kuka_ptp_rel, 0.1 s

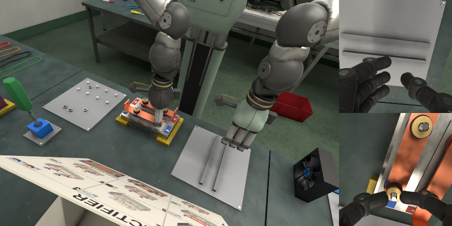R joints 101 0 -114 80 -68 14 -35, 537 38 71, 0 0 -100, -91 -43 0, 13, tips 0 -18 129, 23 88 140, 0 13 131, -23 87 141. L joints 111 47 -118 104 -74 11 148, 525 282 119, 0 -1 -100, -100 -5 0, 13, tips 0 16 145, 23 -15 146, 0 -15 147, -23 -15 147. Torso joints 726. Base. Camera 903 200 517, -66 -23 -72, -44 89 12

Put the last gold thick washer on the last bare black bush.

R: PTP_REL {A1 -0.05, A2 -0.08, A3 -0.07, A4 -0.21, A5 0.04, A6 0.05, A7 -0.11}
R: GRIP(0.0)
L: PTP_REL {A1 -0.01, A2 -0.03, A3 0.00, A4 -0.05, A5 0.00, A6 0.02, A7 -0.02}
L: GRIP(14.4)
